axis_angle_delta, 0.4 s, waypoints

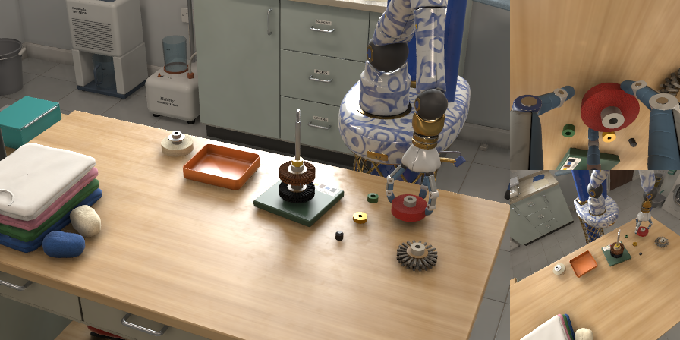R 409 189 45, 13 -3 -99, 97 -21 13, 83, tips 0 -42 146, 47 23 147, -49 25 147. Base. Camera 2023 522 1105, -77 -37 -52, -42 91 -2

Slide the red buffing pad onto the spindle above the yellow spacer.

position: 0.5 -2.2 7.9; rotation: -0.34 -0.94 0.00 1.0; gripper: 6.9; thumb: 0.0 -0.6 0.1; index: -0.1 0.3 0.0; middle: 0.1 0.3 0.0
base: 0.0 0.0 0.0
